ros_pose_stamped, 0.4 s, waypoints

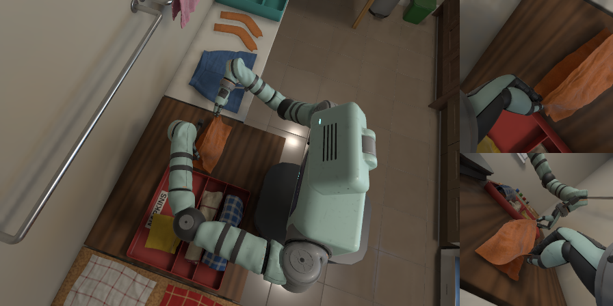R 467 -261 71, 12 40 -91, 13 90 42, 0, tips 13 34 105, 17 40 105, 5 37 105. L 476 -52 79, -64 1 -77, -77 0 64, 0, tips 11 -37 104, 19 -39 104, 2 -39 106. Base. Camera 315 278 1024, 4 -38 -92, -95 -31 8
right_pose: {position: {x: 0.4674, y: -0.2606, z: 0.0708}, orientation: {x: 0.078, y: 0.974, z: 0.210, w: 0.043}}
right_gripper: {position: 0.0000}
right_thumb: {thumb_x: 0.0135, thumb_y: 0.0340, thumb_z: 0.1048}
right_index: {index_x: 0.0171, index_y: 0.0403, index_z: 0.1049}
right_middle: {middle_x: 0.0051, middle_y: 0.0371, middle_z: 0.1047}
left_pose: {position: {x: 0.4762, y: -0.0521, z: 0.0789}, orientation: {x: 0.663, y: -0.666, z: -0.244, w: 0.240}}
left_gripper: {position: 0.0000}
left_thumb: {thumb_x: 0.0107, thumb_y: -0.0374, thumb_z: 0.1036}
left_index: {index_x: 0.0185, index_y: -0.0388, index_z: 0.1044}
left_middle: {middle_x: 0.0019, middle_y: -0.0390, middle_z: 0.1061}
base: {forward: 0.0000, left: 0.0000, turn_left: 0.000}

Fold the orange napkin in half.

right_pose: {position: {x: 0.4799, y: -0.2606, z: 0.0544}, orientation: {x: 0.080, y: 0.975, z: 0.207, w: 0.035}}
right_thumb: {thumb_x: 0.0147, thumb_y: 0.0546, thumb_z: 0.0956}
right_index: {index_x: 0.0162, index_y: 0.0266, index_z: 0.0983}
right_middle: {middle_x: 0.0041, middle_y: 0.0315, middle_z: 0.1015}
left_pose: {position: {x: 0.4922, y: -0.0522, z: 0.0616}, orientation: {x: 0.655, y: -0.654, z: -0.266, w: 0.268}}
left_gripper: {position: 0.0004}
left_thumb: {thumb_x: 0.0147, thumb_y: -0.0549, thumb_z: 0.0956}
left_index: {index_x: 0.0153, index_y: -0.0265, index_z: 0.0986}
left_middle: {middle_x: 0.0044, middle_y: -0.0313, middle_z: 0.1010}
base: {forward: 0.0002, left: 0.0000, turn_left: 0.000}
